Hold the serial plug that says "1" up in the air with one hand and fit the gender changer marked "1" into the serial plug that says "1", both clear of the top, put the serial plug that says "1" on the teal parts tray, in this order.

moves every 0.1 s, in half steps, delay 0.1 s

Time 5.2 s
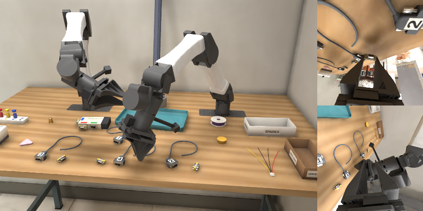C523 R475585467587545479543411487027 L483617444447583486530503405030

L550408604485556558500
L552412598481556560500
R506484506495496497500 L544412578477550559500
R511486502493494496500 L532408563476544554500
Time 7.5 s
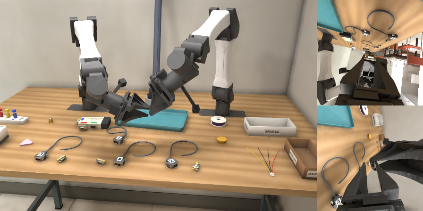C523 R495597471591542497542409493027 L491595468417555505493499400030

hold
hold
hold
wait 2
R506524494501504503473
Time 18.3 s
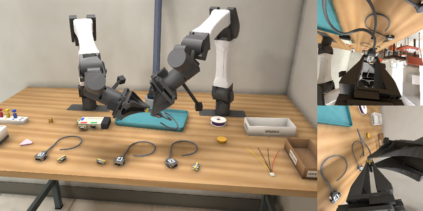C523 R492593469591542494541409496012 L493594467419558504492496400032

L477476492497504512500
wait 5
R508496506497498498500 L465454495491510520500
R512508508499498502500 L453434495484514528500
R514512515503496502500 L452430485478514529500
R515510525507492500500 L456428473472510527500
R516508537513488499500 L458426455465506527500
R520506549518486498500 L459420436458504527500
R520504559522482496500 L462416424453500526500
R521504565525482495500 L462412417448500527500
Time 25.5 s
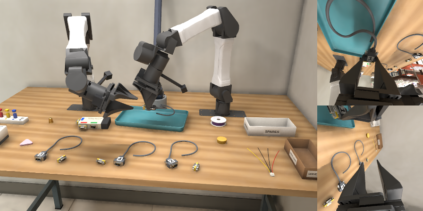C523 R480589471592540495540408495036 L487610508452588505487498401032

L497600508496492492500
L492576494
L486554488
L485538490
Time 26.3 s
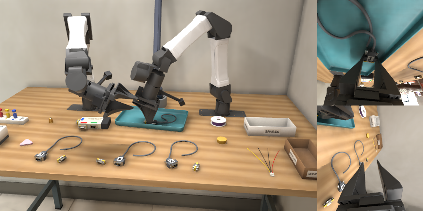C523 R480589471592540495540408495036 L487626511457590503489499401032

hold
hold
hold
L498512496498496499528
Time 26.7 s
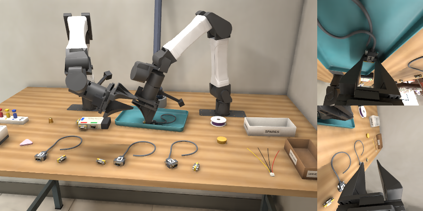C523 R480589471592540495540408495036 L486626511456590503489498401032

L495502497497498501500
L499496497498498499500
L507484500499500497500
L513444502501502498500
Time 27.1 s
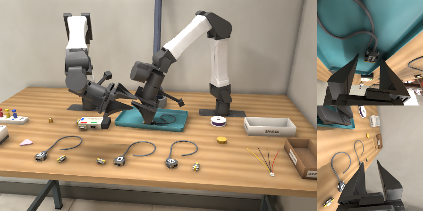C523 R480589471592540495540408495036 L486626511455589503489498401060

L521398505502504501500
L522362503
L518342502499504509500
L519366503500504507500
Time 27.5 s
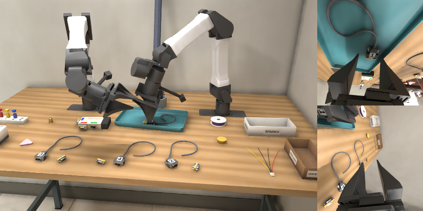C523 R480589471592540495540408495036 L487615511455589503489498401060

L527408506502502501500
L529450510
hold
hold
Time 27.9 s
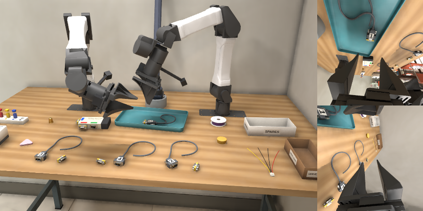C523 R480589471592540495540408495036 L489602510453588502489496401060

L509480504
hold
hold
hold
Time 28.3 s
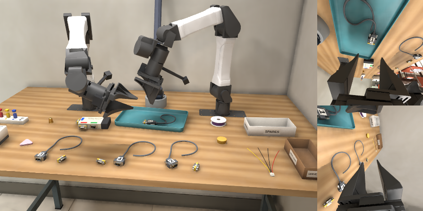C523 R480589471592540495540408495036 L490603511455589503489498401060

hold
hold
hold
hold
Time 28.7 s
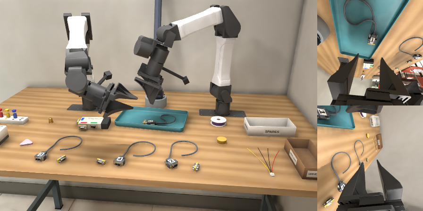C523 R480589471592540495540408495036 L490603511455589503489498401060

hold
hold
hold
hold
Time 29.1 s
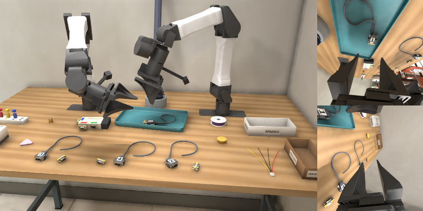C523 R480589471592540495540408495036 L490603511455589503489498401060

done
